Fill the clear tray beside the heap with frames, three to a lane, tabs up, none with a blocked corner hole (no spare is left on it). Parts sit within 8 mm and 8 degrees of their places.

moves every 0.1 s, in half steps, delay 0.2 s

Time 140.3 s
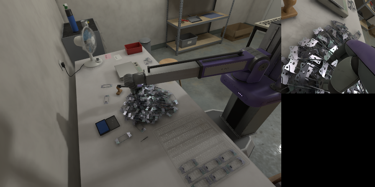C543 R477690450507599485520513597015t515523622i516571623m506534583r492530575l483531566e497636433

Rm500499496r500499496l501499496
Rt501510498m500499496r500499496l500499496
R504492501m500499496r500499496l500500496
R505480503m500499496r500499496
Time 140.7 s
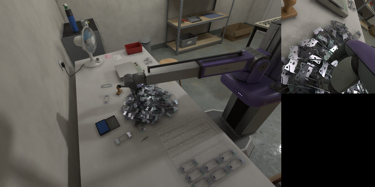C543 R477690450507599485520513597014t515523621i516572623m506532578r492529570l484530561e497636433

R505456503m500499496r500499496l500500498
R505430503
R505418503m500500497r500500497l501500499
R504428503
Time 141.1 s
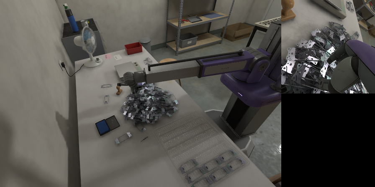C543 R478683450507599485520513597013t515523622i516572623m507531573r492528566l483530558e498629433

R502450502
R502474500m500501498r499501498
hold
R502498500
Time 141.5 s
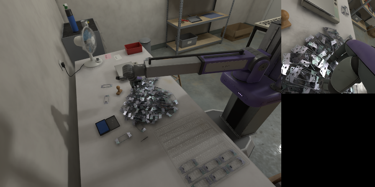C543 R478673450507599485520513597014t515523622i516572623m507532571r492528565l484531557e498620433

hold
hold
hold
R501498486492492500500t501508498i500491499r500500498
